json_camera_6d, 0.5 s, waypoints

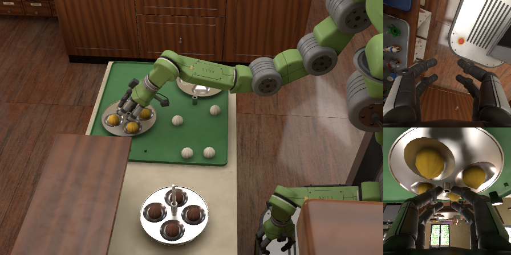R -222 -56 1504, -62 51 60, -10 70 -70, 15, tips 18 -15 147, 18 16 147, -18 16 147, -18 -16 147. L 272 391 1493, 0 71 71, 97 -15 16, 39, tips 18 27 147, 18 -27 147, -18 -27 147, -18 27 147. Base. Camera 1889, 1 -71 -71
{"right": {"position": [-0.222, -0.056, 1.504], "rotation": [0.781, 0.494, 0.383, -0.098, 0.703, -0.704], "gripper": 0.015, "thumb": [0.018, -0.015, 0.147], "index": [0.018, 0.016, 0.147], "middle": [-0.018, 0.016, 0.147], "ring": [-0.018, -0.016, 0.147]}, "left": {"position": [0.272, 0.391, 1.493], "rotation": [-0.224, -0.689, 0.689, 0.975, -0.155, 0.161], "gripper": 0.039, "thumb": [0.018, 0.027, 0.147], "index": [0.018, -0.027, 0.147], "middle": [-0.018, -0.027, 0.147], "ring": [-0.018, 0.027, 0.147]}, "base": [0.000, 0.000, 0.000]}

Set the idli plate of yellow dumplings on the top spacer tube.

{"right": {"position": [-0.222, -0.056, 1.504], "rotation": [0.781, 0.494, 0.383, -0.098, 0.703, -0.704], "gripper": 0.012, "thumb": [0.018, -0.014, 0.146], "index": [0.018, 0.014, 0.146], "middle": [-0.018, 0.007, 0.147], "ring": [-0.018, -0.006, 0.147]}, "left": {"position": [0.272, 0.391, 1.493], "rotation": [-0.224, -0.690, 0.689, 0.975, -0.155, 0.161], "gripper": 0.039, "thumb": [0.018, 0.028, 0.147], "index": [0.018, -0.028, 0.147], "middle": [-0.018, -0.028, 0.147], "ring": [-0.018, 0.028, 0.147]}, "base": [0.000, 0.000, 0.000]}
